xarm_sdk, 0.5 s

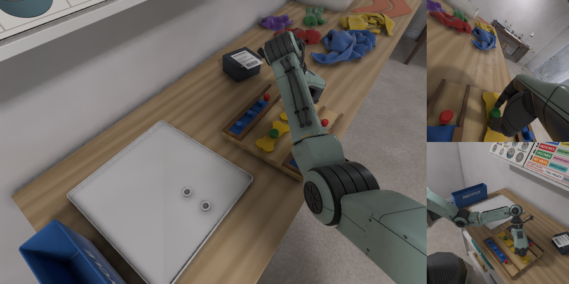R 593 -484 58, -1 0 -100, -36 -93 1, 13, tips 17 33 149, 21 76 150, 8 54 84, -13 50 75. Base. Camera 362 101 573, 47 -42 -78, -69 -72 -3
arm.set_servo_cartesian([593.3, -484.2, 57.7, 179.7, 0.4, -20.9])
arm.set_gripper_position(99)
arm.move_thumb(17.2, 32.7, 149.1)
arm.move_index(21.1, 76.4, 149.7)
arm.move_middle(8.4, 53.9, 84.1)
arm.move_ring(-13.4, 50.3, 74.6)
base.move(0.0, 0.0, 0.0)

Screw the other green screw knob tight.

arm.set_servo_cartesian([594.3, -484.5, 58.2, 179.7, 0.4, -20.9])
arm.set_gripper_position(83)
arm.move_thumb(-0.6, 37.1, 148.3)
arm.move_index(37.9, 74.4, 149.8)
arm.move_middle(8.4, 53.9, 83.3)
arm.move_ring(-13.4, 50.3, 73.9)
base.move(0.2, 0.0, 0.0)
